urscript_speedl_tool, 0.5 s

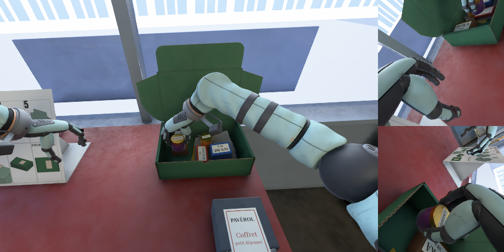R -47 354 375, -1 98 18, -100 0 -4, 33, tips 13 14 104, 18 61 105, 3 59 105. L -319 310 304, 0 100 0, -47 0 -88, 53, tips 13 -7 104, 18 -72 105, 3 -72 105. Base. Head 8 24. Camera 1277, -2 62 79, 100 3 0

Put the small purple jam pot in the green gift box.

speedl(in_tool([-0.016, -0.004, 0.094, 0.00, 0.00, 0.00]), a=5) # right
rq_move(196) # right
set_thumb([0.000, 0.000, 0.000]) # right
set_index([0.000, 0.000, 0.000]) # right
set_middle([0.000, 0.000, 0.000]) # right
speedl(in_tool([0.000, 0.000, 0.000, 0.00, 0.00, 0.00]), a=5) # left
rq_move(89) # left
set_thumb([0.000, 0.000, 0.000]) # left
set_index([0.000, 0.000, 0.000]) # left
set_middle([0.000, 0.000, 0.000]) # left
set_base([0.000, 0.000, 0.000])
set_head([0.00, 0.00])
